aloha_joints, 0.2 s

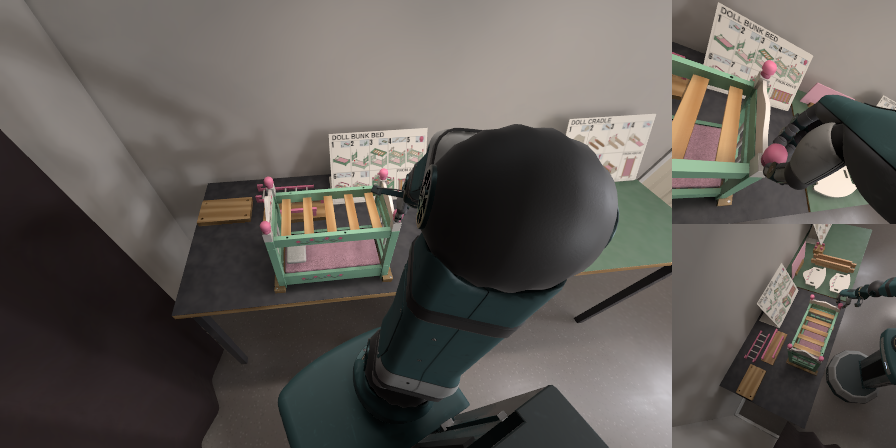R joints 40 -5 140 9 12, 380 -241 342, 8 10 -99, 65 -76 -2, 20, tips 15 28 124, 21 64 126, 4 61 126. Torso joints 727. Base. Camera 9 139 895, 57 -29 -77, -45 -89 0
[0.700, -0.087, 2.440, 0.154, 0.211, 0.21, 0.015, 0.028, 0.124, 0.021, 0.064, 0.126, 0.004, 0.061, 0.126, 0.727, 0.000, 0.000, 0.000]

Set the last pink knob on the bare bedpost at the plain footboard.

[0.701, -0.088, 2.440, 0.156, 0.210, 0.21, 0.015, 0.027, 0.124, 0.021, 0.066, 0.126, 0.004, 0.062, 0.126, 0.727, 0.000, 0.000, -0.001]
